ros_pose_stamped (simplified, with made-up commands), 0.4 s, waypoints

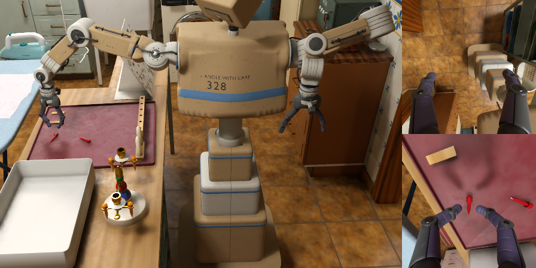R -59 -759 867, 10 -3 -99, 26 97 0, 27, tips 0 -22 146, 0 21 146. L 260 227 1041, 0 0 -100, 0 -100 0, 126, tips 0 75 146, 0 -74 147. Base. Camera 1471 -137 1894, -81 1 -58, 2 100 -1
right_pose: {position: {x: -0.0591, y: -0.7591, z: 0.8670}, orientation: {x: 0.130, y: 0.990, z: -0.009, w: 0.050}}
right_gripper: {position: 0.0267}
right_thumb: {thumb_x: 0.0000, thumb_y: -0.0220, thumb_z: 0.1458}
right_index: {index_x: 0.0000, index_y: 0.0213, index_z: 0.1463}
left_pose: {position: {x: 0.2599, y: 0.2273, z: 1.0408}, orientation: {x: 1.000, y: 0.000, z: 0.000, w: 0.001}}
left_gripper: {position: 0.1261}
left_thumb: {thumb_x: 0.0000, thumb_y: 0.0746, thumb_z: 0.1460}
left_index: {index_x: 0.0000, index_y: -0.0741, index_z: 0.1465}
base: {forward: 0.0000, left: 0.0000, turn_left: 0.000}

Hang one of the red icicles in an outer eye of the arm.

right_pose: {position: {x: -0.0568, y: -0.7594, z: 0.8212}, orientation: {x: 0.131, y: 0.990, z: -0.005, w: 0.051}}
right_gripper: {position: 0.0270}
right_index: {index_x: 0.0000, index_y: 0.0218, index_z: 0.1462}
left_pose: {position: {x: 0.2601, y: 0.2274, z: 1.0407}, orientation: {x: 1.000, y: 0.000, z: 0.000, w: 0.001}}
